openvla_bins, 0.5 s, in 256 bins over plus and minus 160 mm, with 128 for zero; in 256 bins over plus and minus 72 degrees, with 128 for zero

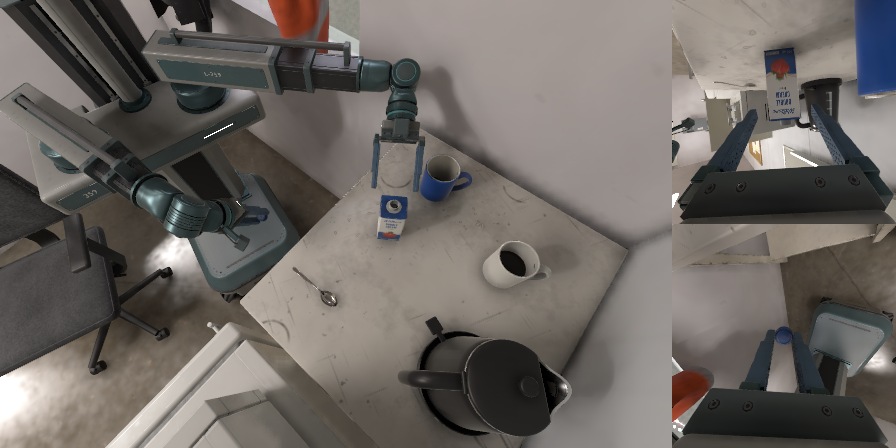R -197 -20 801, 34 -2 94, -71 65 27, 26. L 131 -88 690, -10 100 -2, 99 9 -11, 80. Camera 1585, -6 -42 -90

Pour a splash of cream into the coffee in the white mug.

129 137 147 128 128 128 64 129 137 147 128 128 128 255
